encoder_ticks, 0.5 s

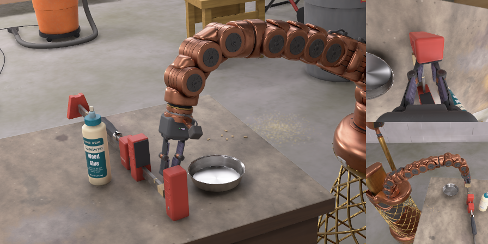R joints -24 21 -4 4 9 28 93, 695 416 111, 21 24 -95, 84 45 30, 18. Torso joints 592. Camera 631 1598 812, 2 -90 -44, -100 0 -4
1774,2287,2002,2095,2152,2361,3108,18,592

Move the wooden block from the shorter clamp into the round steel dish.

1763,2289,1996,2092,2152,2363,3129,18,592
